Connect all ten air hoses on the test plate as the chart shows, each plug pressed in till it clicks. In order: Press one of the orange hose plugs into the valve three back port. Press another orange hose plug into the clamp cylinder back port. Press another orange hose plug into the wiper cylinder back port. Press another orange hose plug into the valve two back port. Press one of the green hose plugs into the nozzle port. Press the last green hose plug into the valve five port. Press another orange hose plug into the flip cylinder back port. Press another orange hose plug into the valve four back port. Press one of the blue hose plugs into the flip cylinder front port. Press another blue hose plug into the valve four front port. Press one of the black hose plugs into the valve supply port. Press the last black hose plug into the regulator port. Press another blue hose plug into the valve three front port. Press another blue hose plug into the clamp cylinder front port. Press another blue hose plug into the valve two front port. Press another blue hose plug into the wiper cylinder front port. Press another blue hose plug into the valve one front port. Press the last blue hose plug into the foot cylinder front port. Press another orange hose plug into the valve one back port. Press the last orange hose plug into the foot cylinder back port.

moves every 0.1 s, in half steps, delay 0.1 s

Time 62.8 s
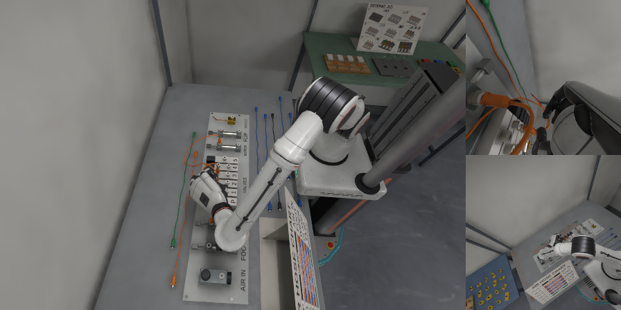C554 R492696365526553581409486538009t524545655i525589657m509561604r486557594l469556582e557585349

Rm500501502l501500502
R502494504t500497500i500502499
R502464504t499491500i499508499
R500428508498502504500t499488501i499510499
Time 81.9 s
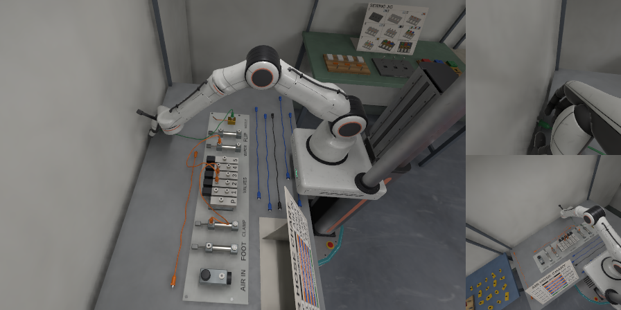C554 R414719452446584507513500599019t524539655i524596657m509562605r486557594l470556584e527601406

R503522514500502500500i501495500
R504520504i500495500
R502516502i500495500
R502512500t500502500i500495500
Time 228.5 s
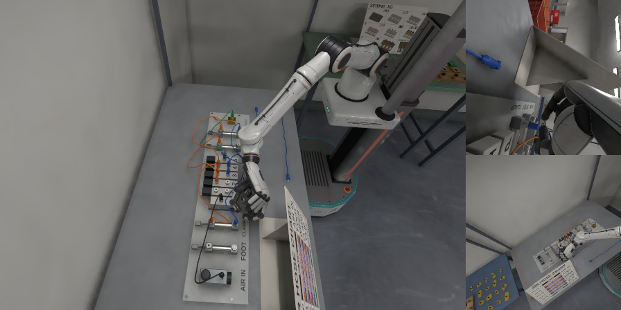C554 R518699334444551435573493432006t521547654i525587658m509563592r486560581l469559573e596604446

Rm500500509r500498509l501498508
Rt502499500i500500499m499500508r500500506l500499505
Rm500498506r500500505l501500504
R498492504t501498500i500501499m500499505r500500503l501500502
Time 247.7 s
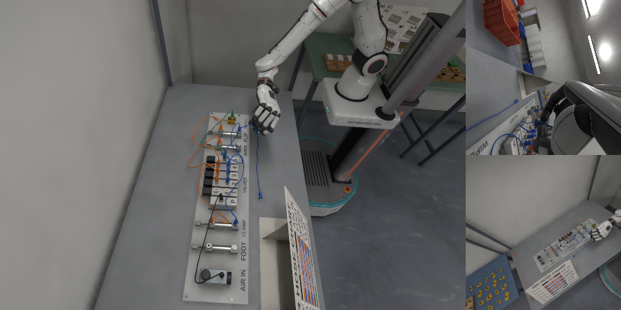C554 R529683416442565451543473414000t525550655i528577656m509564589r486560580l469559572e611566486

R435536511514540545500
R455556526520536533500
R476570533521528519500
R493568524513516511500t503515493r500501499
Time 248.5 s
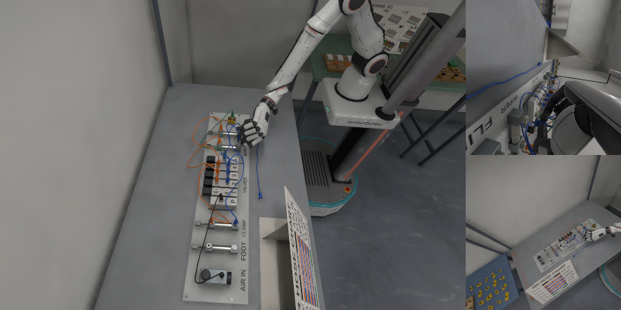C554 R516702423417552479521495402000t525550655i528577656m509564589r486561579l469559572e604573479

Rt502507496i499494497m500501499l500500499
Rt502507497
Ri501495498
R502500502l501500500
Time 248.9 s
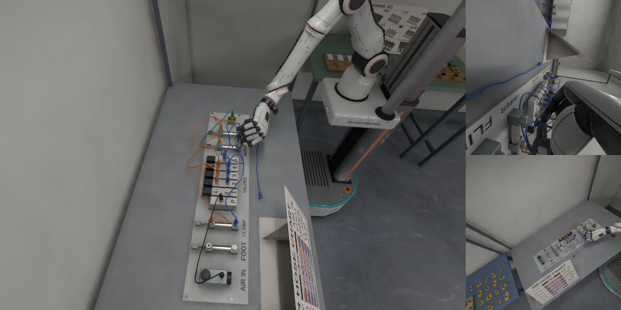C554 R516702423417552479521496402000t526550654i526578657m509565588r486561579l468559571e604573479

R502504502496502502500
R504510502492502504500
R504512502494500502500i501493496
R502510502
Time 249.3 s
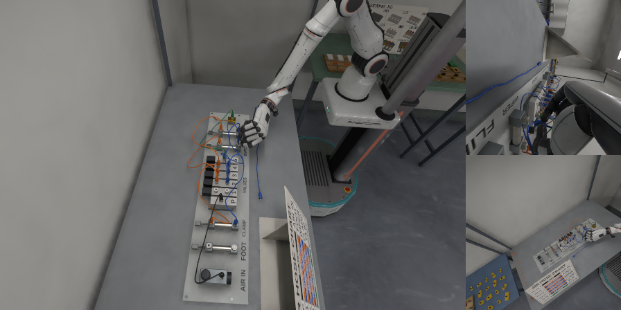C554 R516704422417551478521492403000t526550654i526578657m509565588r486561579l469560572e602576479

R500508502t500507497i501494497
R502510502
R502508502t501508497i501493497
Rt502509496i502492496l500500501
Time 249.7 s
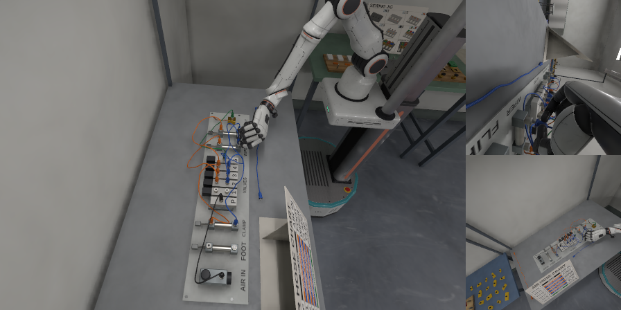C554 R516705423417550478521492403000t525550654i526578657m509565588r486561579l469560572e600577479

Rt503511495i502491495
Rt503512494i502489494
Rt503513494i502488493
Rt503515493i502487492
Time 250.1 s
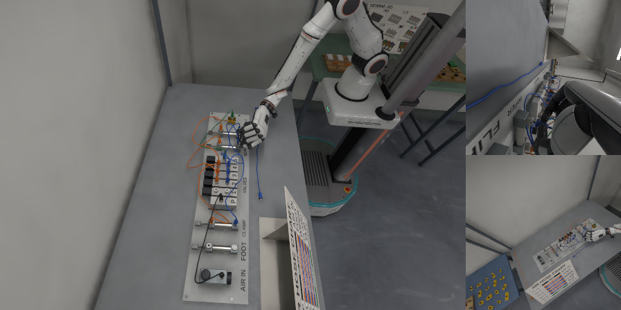C554 R516706423417550478521492403000t525550654i526577657m509565588r486561579l468560572e600577479

hold
hold
R508504502498500500500t503517492i503484491m500499501l501500500
R510506503496500500500t504523488i505479487
R510512503t504524487i504478486
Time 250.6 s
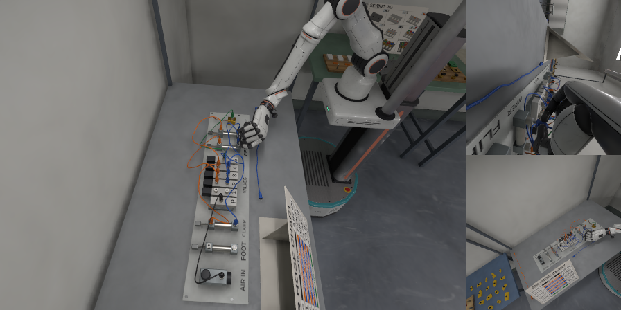C554 R516705423416550477521491403000t525551654i530578657m509564589r486561579l468560572e600578479

R508518506t505525486i501475483
R504520502
R504522500
hold
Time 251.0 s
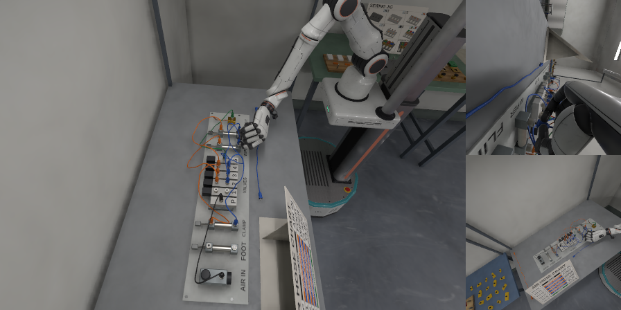C554 R517707423416549477521491403000t522551654i526578658m509564589r486561579l469560572e599579479

Rt506524487
hold
hold
R504500502t503513494i503486492
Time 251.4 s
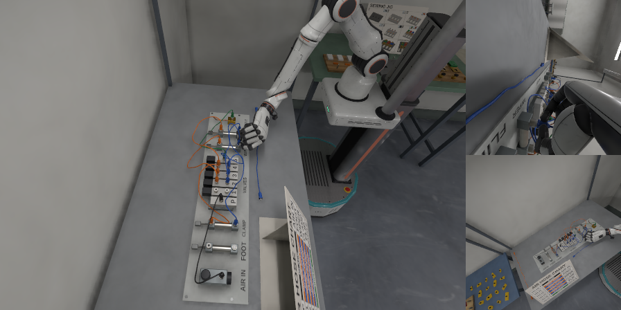C554 R517708423416550477521491403000t522551654i526578658m509564589r486561579l469560572e598579478

R504492502t501500500i500499500
R506488502t500499500i500501500
R510486503t499498500i499502500
R518480507t499498500i499503500
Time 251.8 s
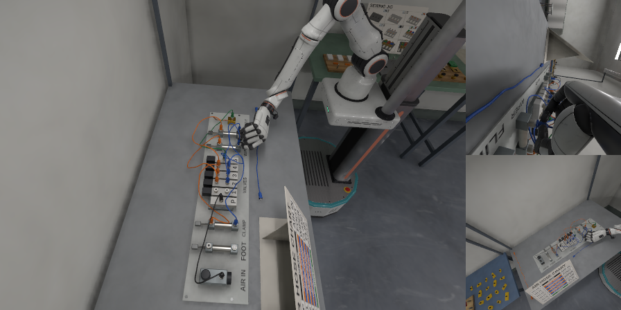C554 R518706423417550477521491403000t522550655i526579658m509564589r486561579l469560572e600578479

R528474509t500497500i500504500m500500501r500500501l500500501
R535462512t501493500i499509499m500499507r500499502l500499502
R539456512t502495500m500499508r500497509l501497507
R528468507t501498500i499505499m500500508r500498506l502495507
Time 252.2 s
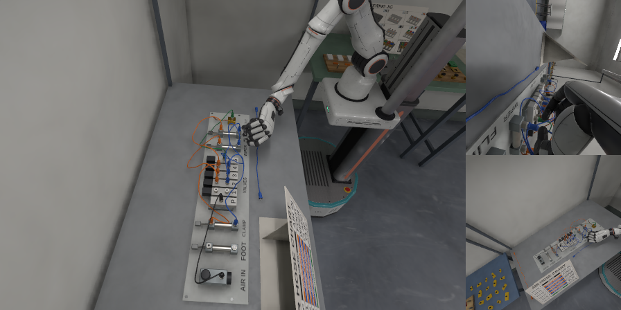C554 R525699425417550477521491403009t523544654i525587657m509562595r486560583l468558575e607571481

Rt501501500m500500508r500498509l501498507
Rm500499507r500499507l500500504
R500500502i500499500r500498505l500501504
Rm500500503r500500503
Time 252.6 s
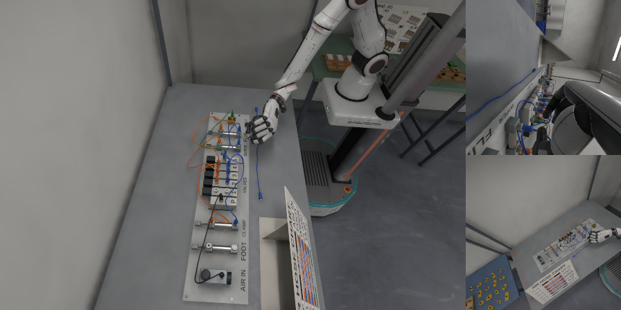C554 R526698425417550477521491403009t524545654i525589657m509561604r486557593l469556583e608570481

Rr500500501l501500502
R502482500498502498500t500494500i499505499l501499501
R502454498496506494500t500488500i499511499
R505452484491514484500
R510476464482524469500
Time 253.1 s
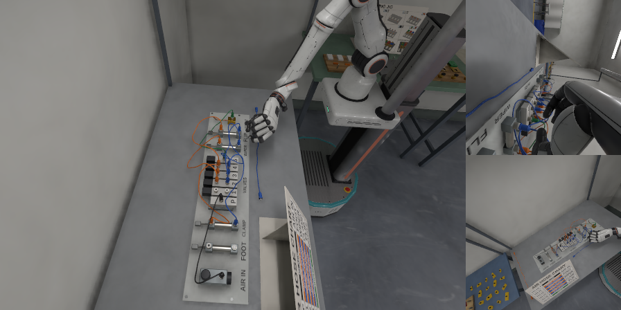C554 R526692425418553479517488402020t524537654i524596656m509562605r486557594l470555584e615565481

R515500447476532459500
R517506435474534457500
R520508431472532457500
R520508429470534456500
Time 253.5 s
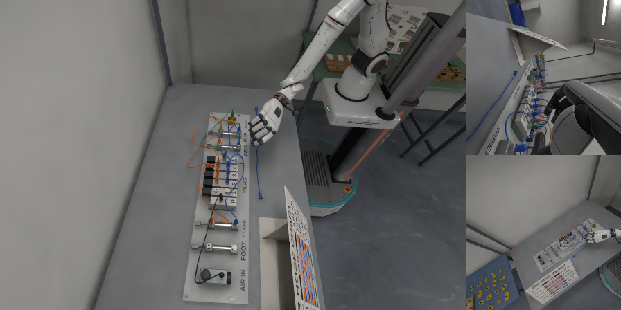C554 R530693413433573485488469406026t524533654i524599656m509562605r486557594l470555584e619564474

R520510429470534456500
R520512429470534458500
R520514431470534458500
R519514433470534458500
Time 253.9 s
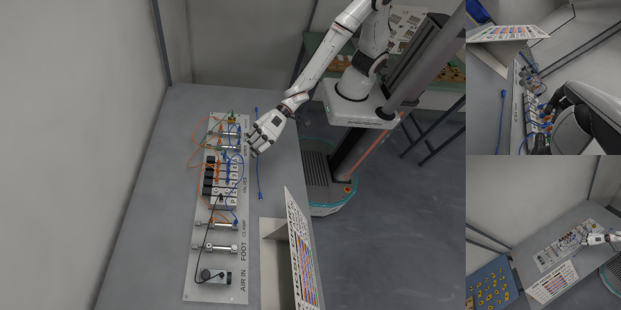C554 R534697396456588481453459422026t524533654i524599656m509562605r486557594l470555584e620566466

R519514433470534458500
R519514435472536461500
R519516439474536461500
R517518439472536461500
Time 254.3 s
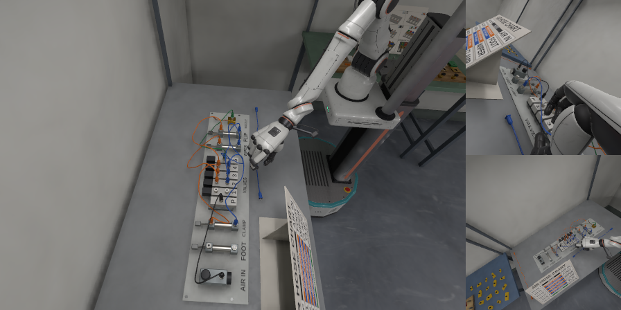C554 R539701381479593469422466448026t524533654i524599656m509562605r486557594l470555584e620569458

R517520445472536461500
R517520449472538461500
R514524457476536463500
R512528469482532467500
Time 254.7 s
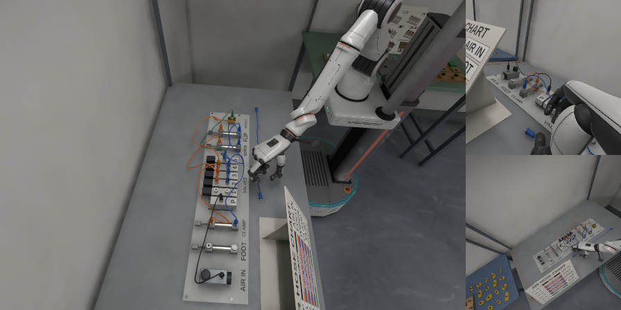C554 R544706368497588453404486478026t524533654i524599656m509562605r486557594l470555584e619574451

R507534482487524477500
R504542494493512490500
R502536502
R502518504
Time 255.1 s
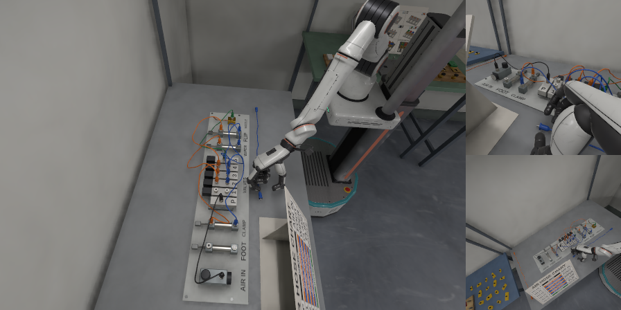C554 R545714363503584445400499493026t524533654i524599656m509562605r486557594l470555584e616579447

hold
R502498502500500500500
hold
hold
R486510501t500507500i500495500
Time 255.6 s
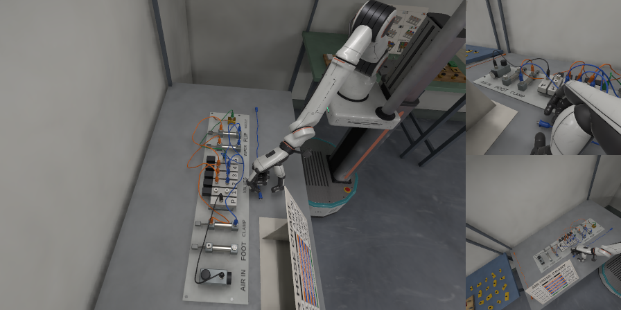C554 R545716363503584445400499493026t524533654i524599656m509562605r486557594l470555584e616580446

R472524503
R476528503
R488522503i500495500
R496516502
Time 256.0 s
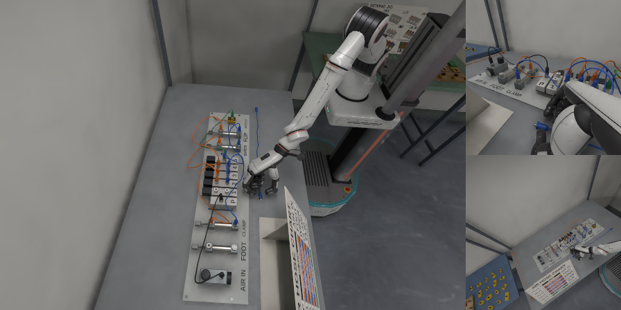C554 R540721363503584445400499493017t524540654i524594656m509562605r486557594l470555584e612585445

R500516502t500501500i500495500
R500512502t501502500i501495500
R502506502t501503500i501495500
R502506502t500503500i500495500
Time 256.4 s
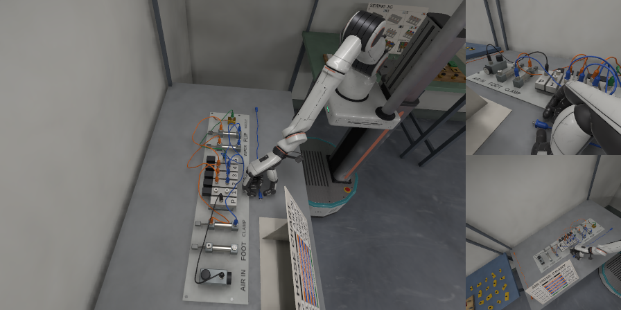C554 R540724363503584446400499493012t525542655i525588656m509562605r486557593l470555584e611587444

Rt500504500i500495500
Ri501495500
Rt500504500i501495500
Rt500504500i501495500
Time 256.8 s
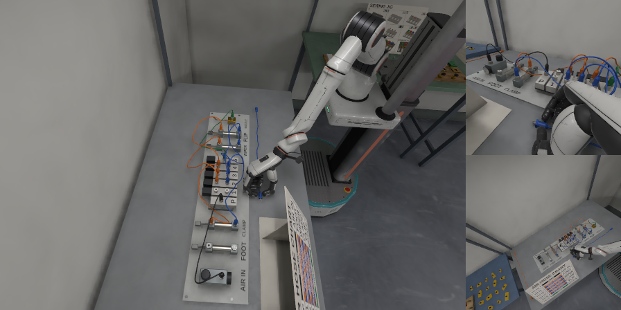C554 R540724364502584446400498493005t524546655i526582657m509562605r486557593l470555584e611587443

Rt500504500i500495500
Rt500504500i500495500
Rt500501499i500498499
R504504502498498498500t501507497i501493496m500500497r500501498l500501498
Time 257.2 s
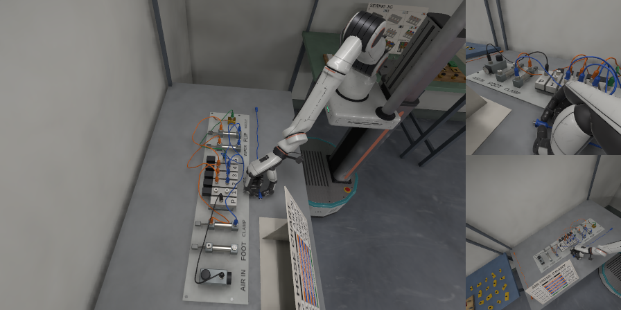C554 R540724364502584446400498493000t524549655i526579657m509562605r486557593l470555584e611587443

Rt501512494i502489493m500499495r500500496l501501496
Rt502514493i503487492r500500496
Rt502515494i503486493m500500495r500500496l501501496
R502490502m500500495r500500496l501501497
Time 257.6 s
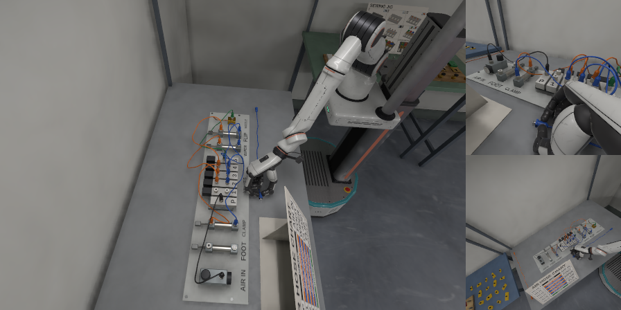C554 R540724364503584446400498492000t525550654i527578656m509561600r486557589l470556580e611587444

R502456500496500498500r500501496l501501497
R508418498496498500500t501513493i501487492m500500496r500501496l500501497
R520390497496496504500m500500496r500501496l500501497
R536380494496492510500t501514493i501486492m500500496r500501496l500501497
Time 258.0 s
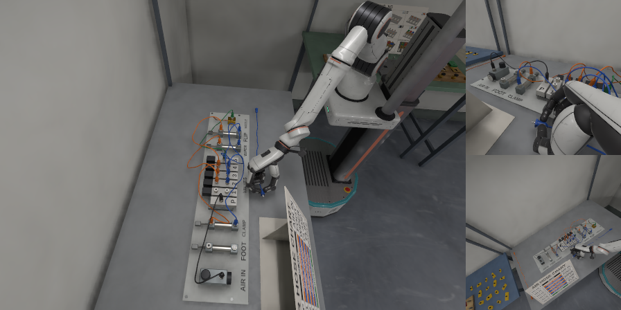C554 R542709363503583444400497492000t525550655i527577657m509562594r486558584l470558576e617577449

R549376490497486516500m500501496r499501497l500501497
R559384489503480522500r499501497
R563388485509474528500
R557400483514470537500m500502499r500502499l500501499
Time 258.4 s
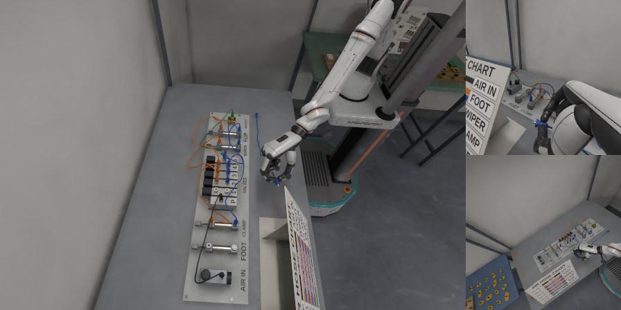C554 R553684361496584445404481478000t524550655i526577657m509563590r486559580l469559573e632563459

R535426484522470543500
R509460488530472546500
R476486491536476544500i503486491r499502499
R452500496540480544500
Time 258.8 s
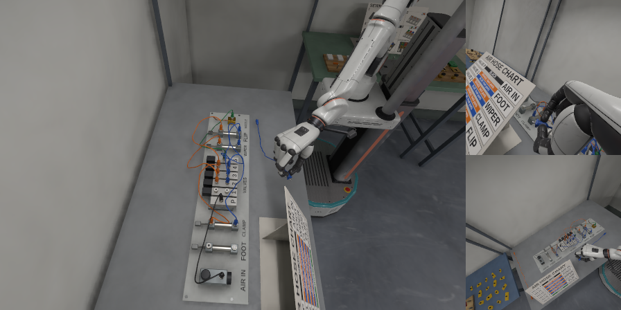C554 R553674359475589463422459453000t525550655i527578657m509564589r486560580l469560572e638560462

R434512497542484542500
R424518500542486542500
R414524500546488542500
R412526502548490540500
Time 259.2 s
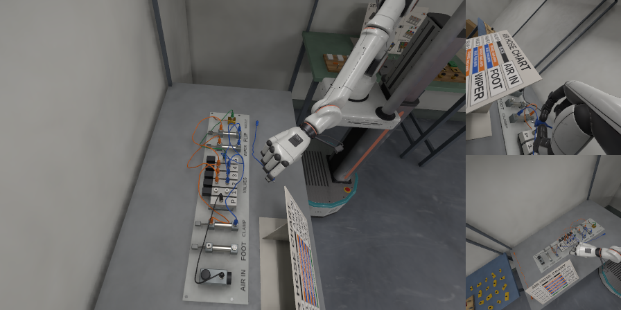C554 R535678360450586489442457431000t525550655i530577657m509564589r485561579l469560572e631566454

R410530501550492539500
R410534501552492537500
R414538502552492533500
R420544502551492531500
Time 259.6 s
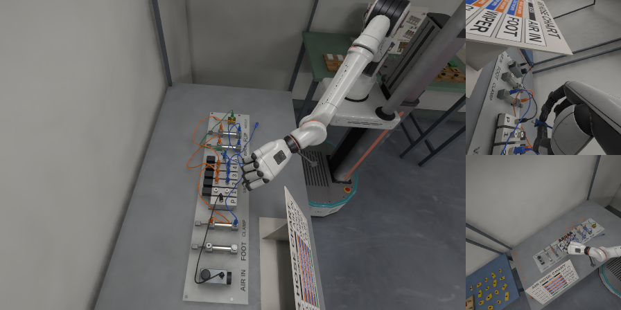C554 R514685361430569517456477414000t525550655i530577657m509564589r485561579l469560572e621579443

R434552503545494524500
R452556502537494518500
R478554501519496511500t503514493
R494542502
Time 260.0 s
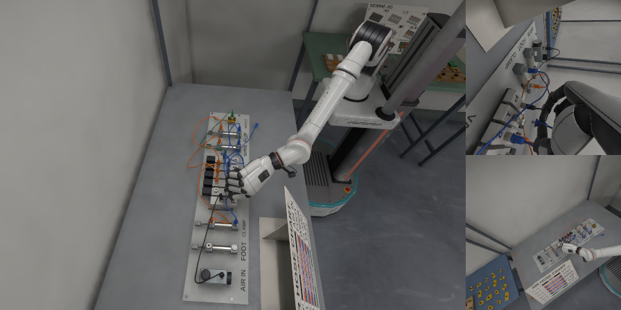C554 R502696362422553532460496408000t525550655i530577657m509564589r485561579l469560572e614593435

R502522502
hold
Rt502509496i498490494m500500499
Rt501506497i497493496
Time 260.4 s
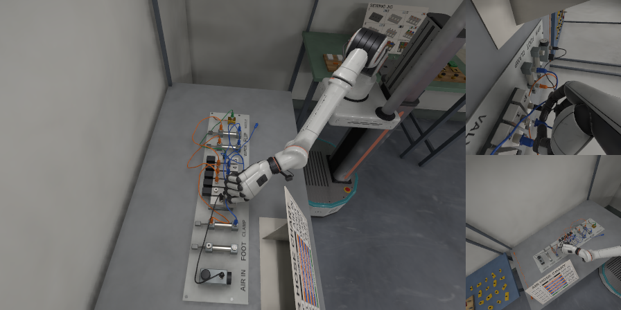C554 R502699362421552531461496408000t525550655i529577657m509564589r485561579l469560572e613595434

R502500500500500504500t502506497
R504502500501500512500i501494496
R506506500501500518500i501494497
R506508500501500522500t501507497i501494496
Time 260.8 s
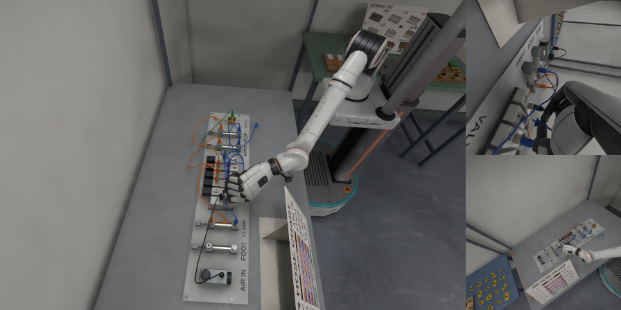C554 R503700362417546532461493408000t526550655i526577657m509564588r485561579l469560572e614597432

R506508502501500520500t501509496i501492495m500500501
R504508502t501510496i502491495
R502508502t501512495i502489494
R502508502
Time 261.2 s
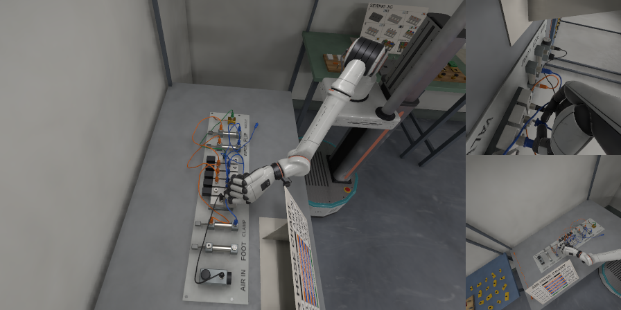C554 R503701362413539532462490408000t526550655i526577657m509564589r485561579l469560572e613601430

R502508502t500508497i502492496m500500499
R502506502t500508497
Rt501509496i502490495
Rt501511495i501489494
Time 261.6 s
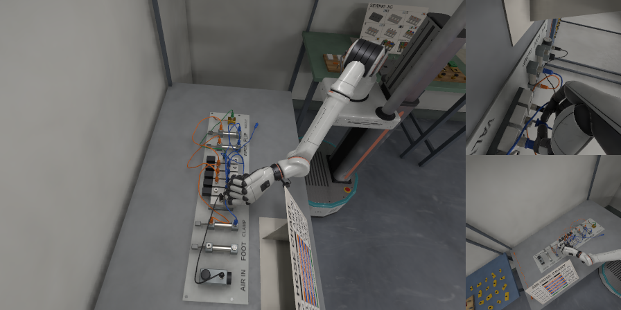C554 R503702362413538532462490408000t524550655i527578657m510564588r485561579l469560572e613602430

Rt502513494i502487493m500500501
Rt502514493i503486492
Rt502515493i503485492
Ri503484491
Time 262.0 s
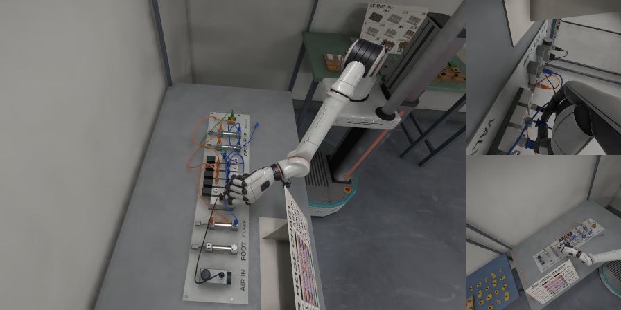C554 R503702362413539532462490408000t524551655i526578657m510564589r485561579l469560572e613602430

R502500504
R502494504t502516493
R502488504
R502486502t502512495i502488494m500500499
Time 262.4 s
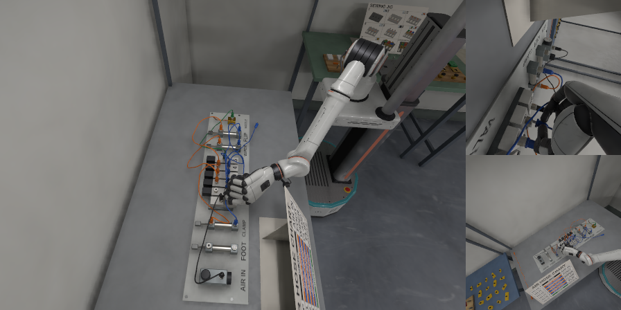C554 R503701362413539532462490408000t524551655i527577657m510564589r485561579l469560572e613601430

R502490502t501508497i501492496
hold
hold
hold
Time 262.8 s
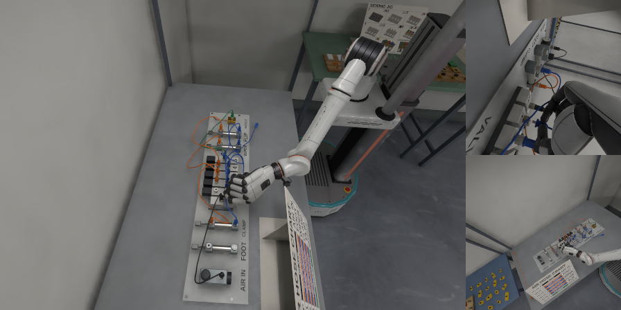C554 R503700362413539532462490408000t524550655i526577658m510564588r485561579l469560572e614600430

R504500500506500498500
R504502498512500497500
R504504498
R504506500t502510496i502490495m500500501
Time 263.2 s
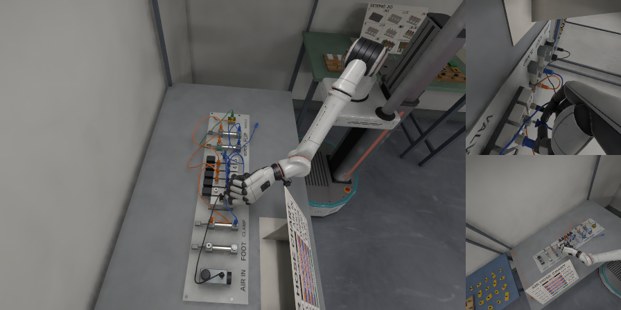C554 R503701362414538534462496408000t524550655i526577658m510564588r485561579l469560572e614601430

R502508502t502509496i502491495
R502510502
R502508502
Rt502511495i501489494
